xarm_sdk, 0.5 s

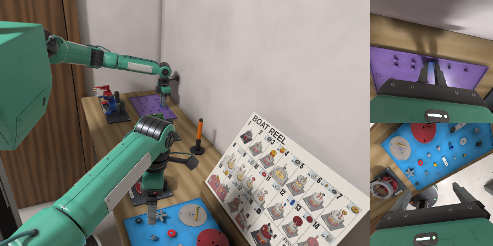R 518 -256 998, 0 0 -100, 0 -100 0, 110. L 541 666 821, 0 0 -100, 37 -93 0, 17. Base. Camera 530 -764 1536, 9 86 -50, 100 -6 8
right.set_servo_cartesian([517.5, -255.8, 998.4, -180.0, 0.1, 0.0])
right.set_gripper_position(850)
left.set_servo_cartesian([541.2, 665.8, 820.7, -180.0, 0.0, 21.9])
left.set_gripper_position(132)
base.move(0.0, 0.0, 0.0)

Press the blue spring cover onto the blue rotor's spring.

right.set_servo_cartesian([517.5, -255.8, 998.4, -179.9, 0.1, 0.0])
left.set_servo_cartesian([512.7, 652.2, 863.5, -180.0, -0.2, 21.9])
left.set_gripper_position(0)
base.move(-0.1, 0.0, 0.0)
